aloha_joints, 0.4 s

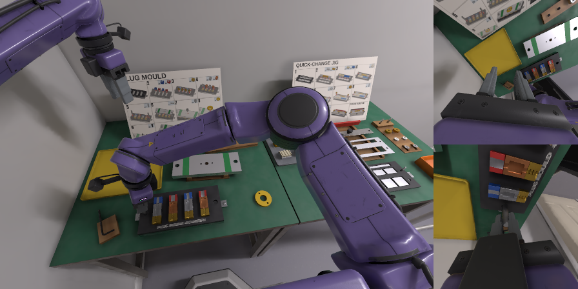R joints 113 -7 68 87 105 66 -49, 375 175 88, -9 23 -97, -93 -37 0, 15. L joints 126 21 66 55 -13 -126 -146, 599 180 322, 0 0 -100, -65 -76 0, 38. Torso joints 682. Base. Camera 128 -13 596, 66 -11 -74, -17 -99 0
[2.191, 0.365, 1.152, 0.965, -0.231, -2.194, -2.544, 0.40, 1.973, -0.117, 1.195, 1.521, 1.838, 1.153, -0.850, 0.16, 0.682, 0.000, 0.000, 0.000]

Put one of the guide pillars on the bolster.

[2.191, 0.367, 1.152, 0.968, -0.232, -2.192, -2.544, 0.40, 1.973, -0.134, 1.187, 1.513, 1.831, 1.154, -0.841, 0.01, 0.682, 0.000, 0.000, 0.000]
